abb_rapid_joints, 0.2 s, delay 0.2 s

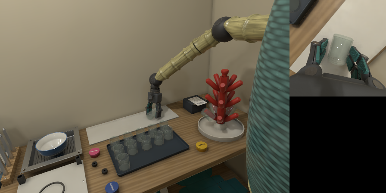R joints 89 33 48 64 127 49 -83, 880 -306 35, -3 22 -98, 99 11 0, 66. Torso joints 818. Camera 72 430 673, 70 -58 -42, -67 -74 -9
MoveAbsJ [88.5,32.8,47.6,63.7,127.5,48.8,-83.0], vmax, fine, tool0;
g_MoveTo 65.8;
Set_torso [818.3];

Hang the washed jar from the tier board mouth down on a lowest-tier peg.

MoveAbsJ [94.6,24.6,35.6,68.2,116.1,46.7,-64.7], vmax, fine, tool0;
